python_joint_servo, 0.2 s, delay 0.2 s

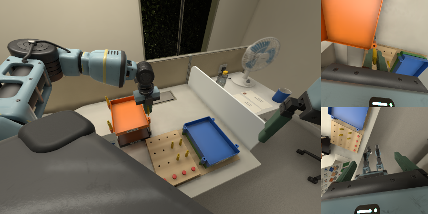R joints 113 29 -62 116 -69 115 -87, 347 -116 455, 0 0 -100, 0 -100 0, 110. L joints 119 57 -117 104 92 -73 -81, 465 329 213, 1 1 -100, 80 -60 0, 13. Torso joints 483. Base. Head 32 44. Camera 127 43 659, 61 38 -69, 53 -85 0
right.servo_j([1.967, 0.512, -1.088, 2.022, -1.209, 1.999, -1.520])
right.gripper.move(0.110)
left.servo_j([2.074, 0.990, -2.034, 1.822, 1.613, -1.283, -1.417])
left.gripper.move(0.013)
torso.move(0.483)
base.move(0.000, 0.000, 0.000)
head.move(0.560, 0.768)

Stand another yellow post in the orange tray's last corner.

left.servo_j([2.012, 0.981, -2.043, 1.802, 1.571, -1.230, -1.414])
left.gripper.move(0.000)
